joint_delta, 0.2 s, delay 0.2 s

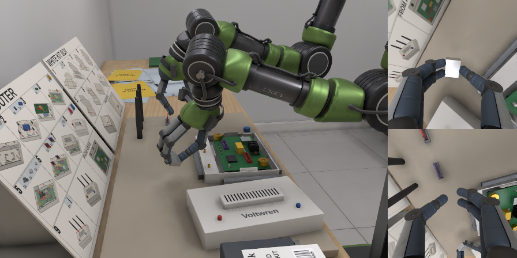R joints -12 13 103 -15 -78 -159, 587 -145 108, -1 0 -100, -98 20 1, 17, tips 0 -18 145, 12 17 147, -12 17 146. L joints -8 16 94 26 -111 37, 610 91 84, 51 -12 -85, -78 -47 -40, 23, tips 0 21 145, 12 -20 146, -12 -20 146. Torso joints 595. Base. Camera 643 804 435, -10 -92 -38, -99 11 -1

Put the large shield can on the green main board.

R500500499500500500501t500500500i500500500m500500500 L439434583280502182485t500491497i500508498m500508498 B500500500
